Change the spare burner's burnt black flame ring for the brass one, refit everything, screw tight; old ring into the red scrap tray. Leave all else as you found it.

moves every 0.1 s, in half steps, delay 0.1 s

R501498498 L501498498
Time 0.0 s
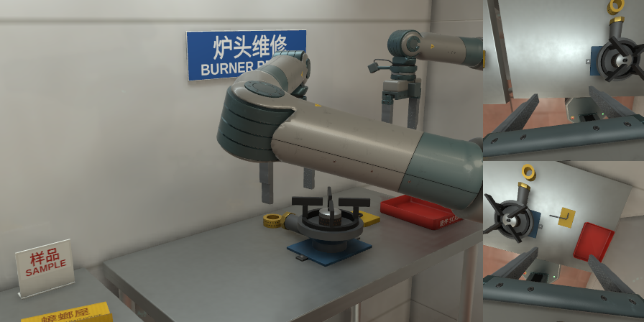C514 R608576595500600500570500571128e691522612 L526585513500600500570500571128e507530431

R501494498 L501494498
R501482498e496486500 L501482498e500486504
R501466498e497470501 L501466498e500470504
R501448498e497454501 L501448498e500454504
R504434498e496444500 L502434497e500444504
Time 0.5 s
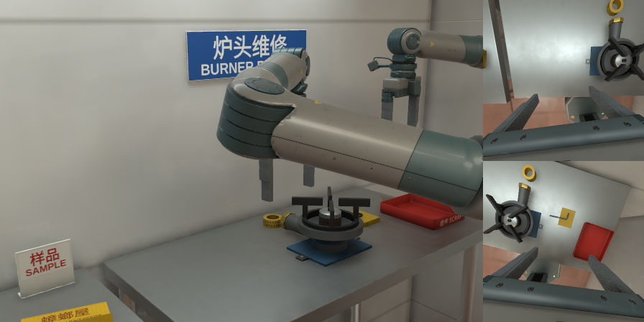C514 R608574596500600500570500571128e691520612 L525583514500600500570500571128e507528431

R504432498e496440500 L502432497e500440504
R501432498e496440500 L503432499e500438504
R501436498e496440500 L503436499e500440504
R501438498e496442500 L503438499e500442504
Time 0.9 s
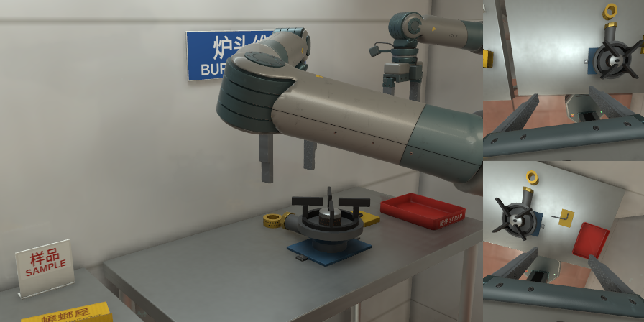C514 R608564595500600500570500571128e691510612 L525573513500600500570500571128e507519431

R501440498e496444500 L501440498e500444504
R501444498e494448501 L501444498e500446504
R501444498e494448501 L501444498e500446504
R501450498e496450502 L501450498e498450503
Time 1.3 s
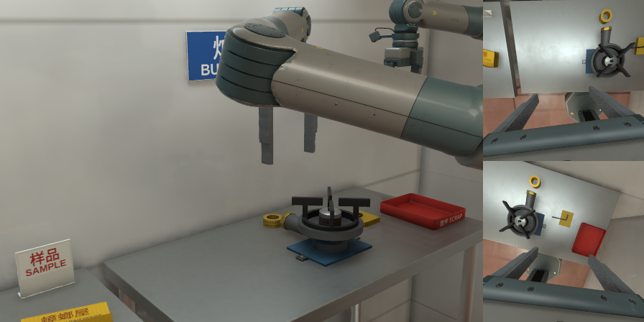C514 R608554595500600500570500571128e691501612 L525563513500600500570500571128e507509431

R501462498e496458502 L501462498e498458503
hold
hold
hold
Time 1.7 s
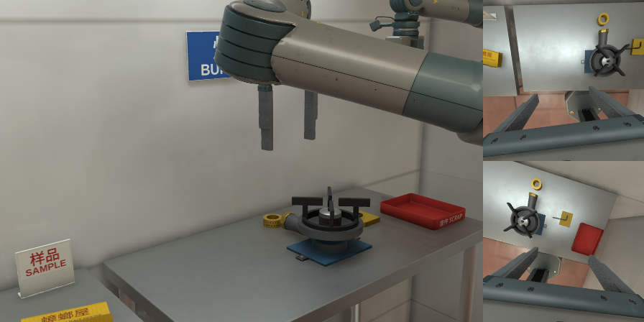C514 R608548595500600500570500571128e691494612 L525557513500600500570500571128e507502431

hold
hold
R504496498
hold
B501498498
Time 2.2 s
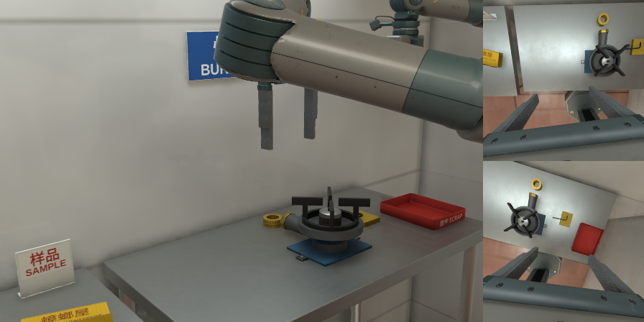C514 R608548595500600500570500571128e691493612 L525557513500600500570500571128e507502431

B507488489
B515474477
B522464468
B523460464
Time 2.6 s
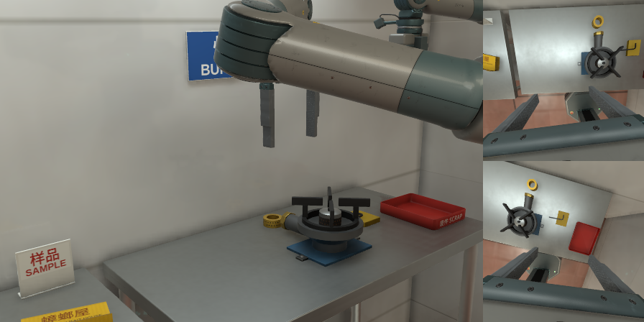C514 R616547604501600501573499568128e703494621 L529557526501600501573499568128e509502452

L507498507 B521464467
B514475478
hold
hold
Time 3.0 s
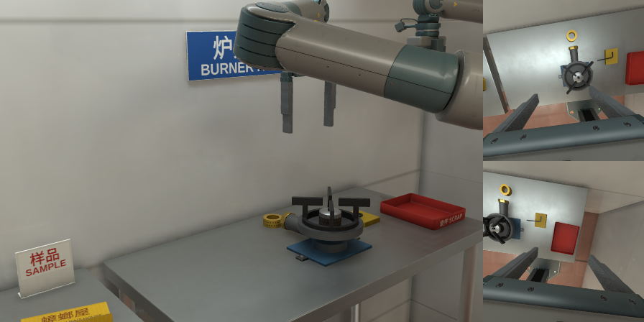C514 R635549627499600499579501561128e718493630 L542557557500600499579501561128e512501474

hold
hold
hold
hold
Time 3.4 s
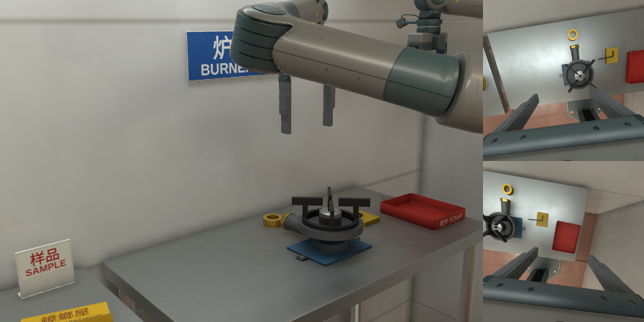C514 R632547621500600501579499562128e717493629 L540556551500600501579499562128e512502473

hold
hold
hold
hold
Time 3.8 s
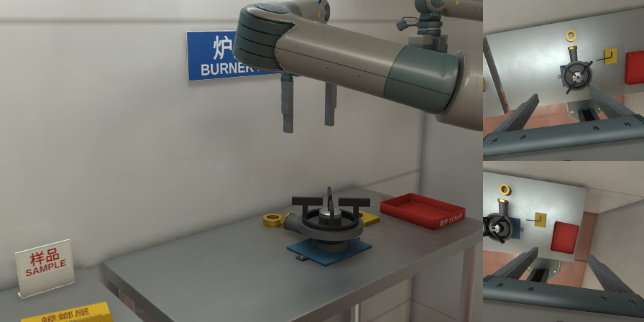C514 R634548625500600500579500561128e718493630 L541557554500600500579500562128e512501474

hold
hold
hold
R503500499500500500460 L503500499500502500460
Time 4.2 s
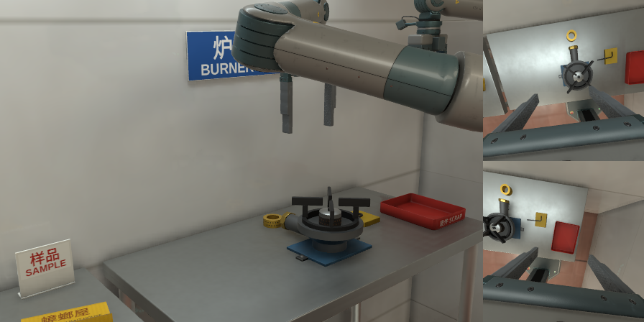C514 R633547624500600500579500562128e717493630 L541557553500600500579500562128e512502474

R504512505500500500460 L508514505500510500460
R506530516500500500460 L516532515500520500460
R511558531500500500489 L530558531500538500460
R514580545 L543580544500552500460
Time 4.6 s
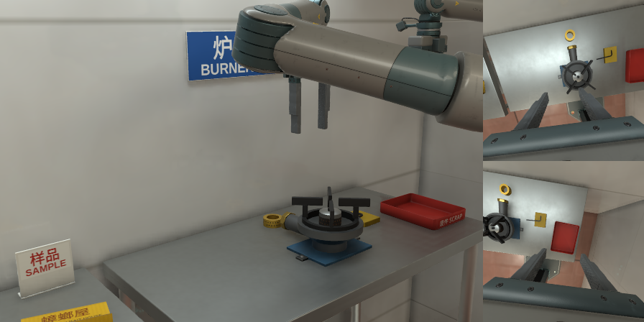C514 R634549625500600500579500562086e718494630 L541559554500600500581500558076e512503475

R516592553 L553598555500562500483
R516592553e516550512 L556608557500568500500e511556576
R514576542 L558612558502572501500e514560578
R510556530 L556616557503570499500e519562578
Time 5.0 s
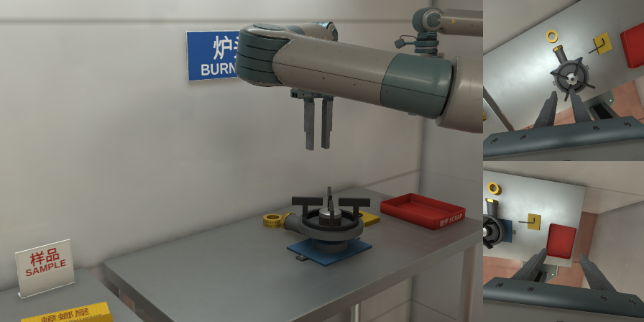C514 R636563633500600499579500561084e720503632 L548573562500600499595500530032e513510485

R506532516 L550620548503562499500
L539624539503548499500
R502504501 L525618523502532501500
L514604511
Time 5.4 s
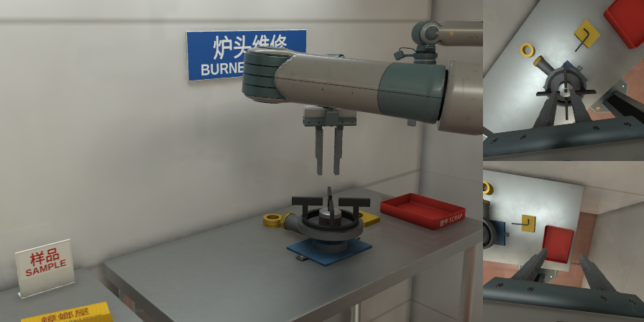C514 R637570637500600499579500562084e722506633 L556592571500600499600500496032e515520496

L505584503
L503562499
L501538498
hold
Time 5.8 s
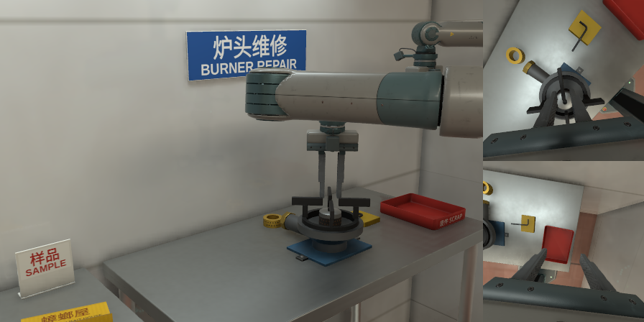C514 R637570637500600500579500562084e722506633 L558607573500600500599500488032e516529499

L499506497
hold
hold
hold
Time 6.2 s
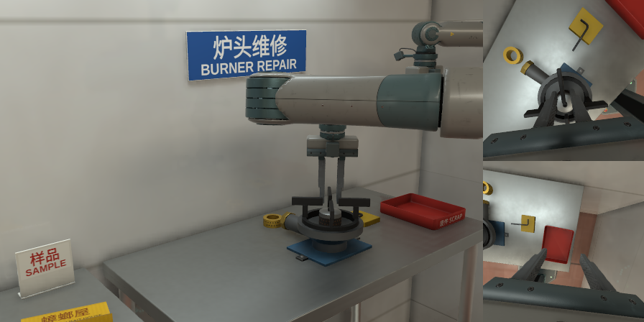C514 R637570637500600500579500562084e722506633 L558610573500600500599500488032e516531499

hold
hold
R500498496 L500498496
R502496494 L500496496
hold
R500496496
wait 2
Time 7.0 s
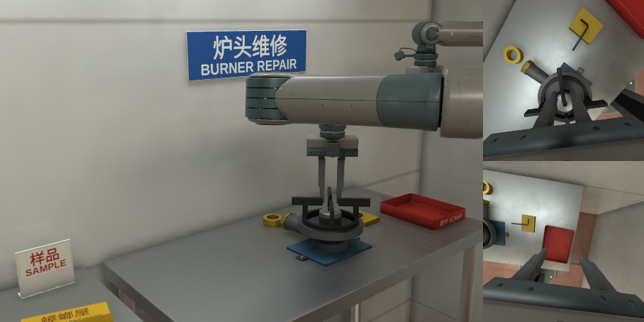C514 R637570637500600500579500562084e722506633 L558610572500600500599500488032e516531499

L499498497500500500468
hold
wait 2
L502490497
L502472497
